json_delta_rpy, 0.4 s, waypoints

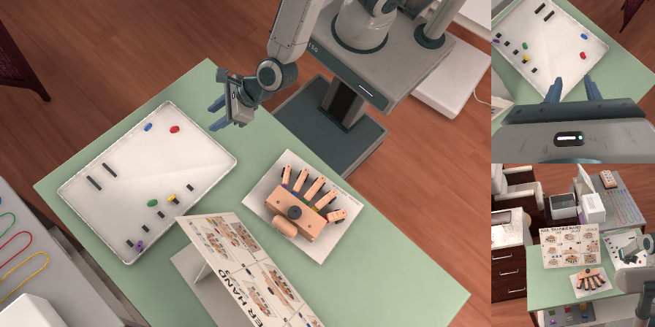R 569 -60 974, 45 -38 -80, -65 -76 0, 43. Base. Camera 929 329 1904, -33 -24 -91, -71 70 7

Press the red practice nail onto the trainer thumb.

{"arm": {"position": {"x": 29.4, "y": -75.5, "z": -29.5}, "rotation": {"roll": -4.9, "pitch": -5.7, "yaw": 10.1}}}
